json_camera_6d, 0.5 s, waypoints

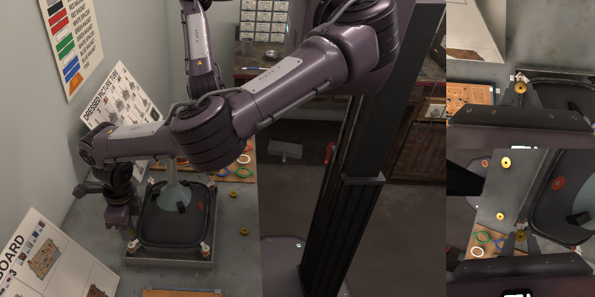R -34 64 1064, -2 79 62, -89 27 -37, 24. L -241 209 874, -2 79 62, 5 -62 79, 24. Base. Camera 834, 2 -79 -61
{"right": {"position": [-0.034, 0.064, 1.064], "rotation": [0.457, 0.558, -0.693, -0.889, 0.268, -0.371], "gripper": 0.024}, "left": {"position": [-0.241, 0.209, 0.874], "rotation": [-0.999, -0.043, 0.025, 0.046, -0.616, 0.786], "gripper": 0.024}, "base": [0.000, 0.000, 0.000]}

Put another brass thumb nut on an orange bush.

{"right": {"position": [-0.035, 0.088, 1.083], "rotation": [0.456, 0.557, -0.694, -0.890, 0.265, -0.372], "gripper": 0.014}, "left": {"position": [-0.242, 0.232, 0.892], "rotation": [-0.999, -0.041, 0.027, 0.046, -0.619, 0.784], "gripper": 0.014}, "base": [0.000, 0.000, 0.000]}
